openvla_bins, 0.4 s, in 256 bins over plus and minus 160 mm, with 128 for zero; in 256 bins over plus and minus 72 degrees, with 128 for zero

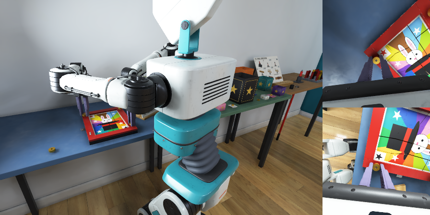R -157 80 924, -3 91 42, -56 -36 75, 23. L -441 35 1002, -3 91 42, 99 7 -8, 23. Base. Camera 1323, 3 -91 -42

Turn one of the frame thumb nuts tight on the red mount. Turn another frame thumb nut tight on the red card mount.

128 128 128 126 195 159 24 128 128 128 126 201 161 24 128 128 128
